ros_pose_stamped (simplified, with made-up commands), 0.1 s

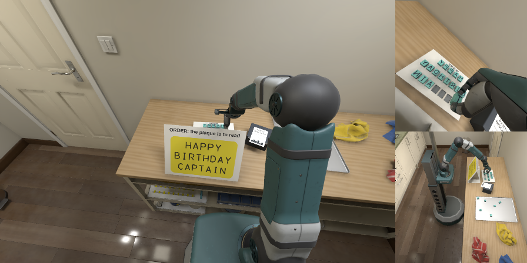R 569 99 116, -29 4 -96, 96 3 -29, 10, tips 15 28 124, 16 63 126, 7 44 63. Base. Camera 16 182 747, 63 7 -77, 12 -99 0
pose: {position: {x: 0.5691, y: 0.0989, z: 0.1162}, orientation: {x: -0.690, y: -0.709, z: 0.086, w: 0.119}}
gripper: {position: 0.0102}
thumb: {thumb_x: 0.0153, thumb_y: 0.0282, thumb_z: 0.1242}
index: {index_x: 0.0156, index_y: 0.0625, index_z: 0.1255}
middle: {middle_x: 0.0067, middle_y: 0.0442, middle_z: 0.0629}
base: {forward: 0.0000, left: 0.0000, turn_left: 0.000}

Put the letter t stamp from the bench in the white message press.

pose: {position: {x: 0.5746, y: 0.1450, z: 0.0731}, orientation: {x: -0.676, y: -0.720, z: 0.089, w: 0.130}}
gripper: {position: 0.0000}
thumb: {thumb_x: 0.0162, thumb_y: 0.0373, thumb_z: 0.1222}
index: {index_x: 0.0173, index_y: 0.0528, index_z: 0.1226}
middle: {middle_x: 0.0067, middle_y: 0.0445, middle_z: 0.0629}
